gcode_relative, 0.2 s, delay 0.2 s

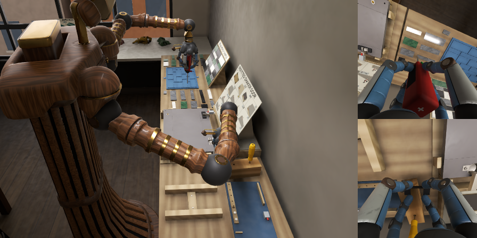R 631 -106 109, 0 0 -100, 86 50 0, 40, tips 0 -30 179, 30 0 179, 0 30 179, -31 0 179. L 618 641 290, 0 1 -100, -83 56 1, 35, tips 0 30 176, 26 -1 176, -2 -24 176, -29 1 176. Base. Camera 181 -1121 1097, 17 80 -57, 98 -21 -1

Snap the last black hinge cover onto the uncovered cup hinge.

T1 G91 G1 X-4.6 Y45.7 Z4.7 A0.1 B0.0 C1.3 S38.2
T2 G91 G1 X0.0 Y0.0 Z0.0 A0.0 B0.0 C0.0 S20.5
T2 M100 (ring) 0.0 -1.2 0.1
